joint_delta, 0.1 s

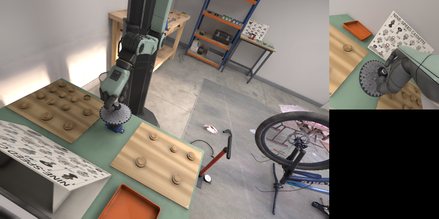R joints 42 -3 112 -4 -73 6, 439 -316 150, 0 0 -100, 66 -75 0, 24, tips 22 26 129, 22 84 130, 8 53 83, -13 50 73. Torso joints 820. Base. Camera 900 -448 637, -55 48 -68, 43 87 26

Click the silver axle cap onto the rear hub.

R500500500500500500505t500497501i499505500m500499506r500499505 B500500500
